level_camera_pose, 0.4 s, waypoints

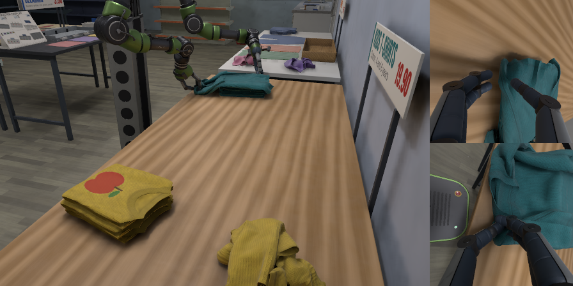R -92 474 1549, 48 80 36, 83 -55 9, 0, tips 0 -2 143, 12 -2 144, -12 8 147. L 248 429 1724, 19 84 -51, -9 -50 -86, 31, tips 0 25 146, 12 -23 147, -12 -23 147. Base. Camera 504, 0 45 89, 100 0 0
R477618637548580536583445509000t500500500i500500500m500500500 L562607681519584449491450414031t500500500i500500500m500500500 B500500500

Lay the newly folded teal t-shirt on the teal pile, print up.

R477619637t500529479i500481488m500472484 L563612679521574436493436423036t500502500i500498500m500498500
